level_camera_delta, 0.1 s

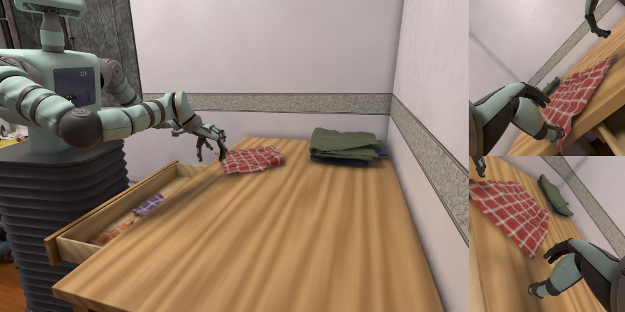R -90 306 918, -3 100 -1, 99 4 13, 52, tips 13 7 105, 18 71 105, 3 72 105. L -85 328 1164, 53 83 -18, -80 56 21, 50, tips 12 -8 105, 18 -71 105, 3 -71 106. Base. Camera 1160, -1 31 95, 100 4 0

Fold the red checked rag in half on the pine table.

R516512517500505501501t500500500i500500500m500500500 L500511516499497494499t500500500i500500500m500500500 B500500500
